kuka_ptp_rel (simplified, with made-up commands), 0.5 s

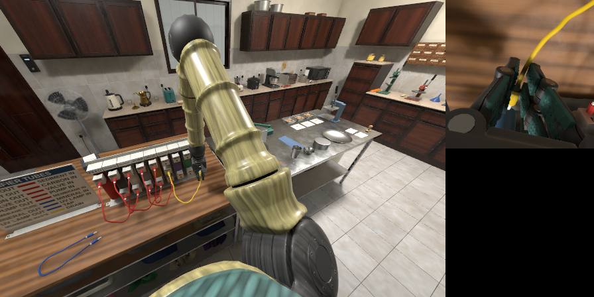R joints 133 19 -20 115 8 -11 5, 599 -510 151, 7 -5 -100, 65 76 0, 14. Torso joints 824. Base. Head -54 36. Camera 101 -71 844, 48 -65 -59, -80 -59 0

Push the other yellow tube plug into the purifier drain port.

PTP_REL {A1 1.08, A2 4.01, A3 -0.50, A4 -5.25, A5 -7.20, A6 -4.94, A7 -8.66}
GRIP(0.0)
